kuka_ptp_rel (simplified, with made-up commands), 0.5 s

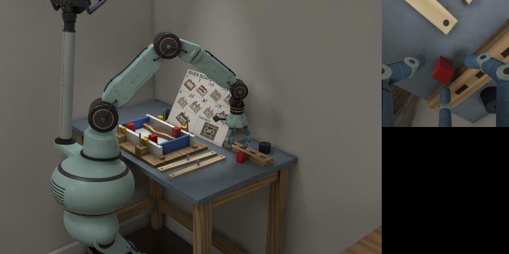R joints 32 32 91 6 50 -43, 447 -281 78, 0 1 -100, 99 13 0, 59, tips 0 -38 146, 32 19 146, -33 19 146. Torso joints 270. Base. Camera -955 -1598 931, 61 70 -37, 75 -66 0

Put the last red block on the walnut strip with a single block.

PTP_REL {A1 1.43, A2 2.65, A3 -3.98, A4 0.12, A5 1.47, A6 -1.38}
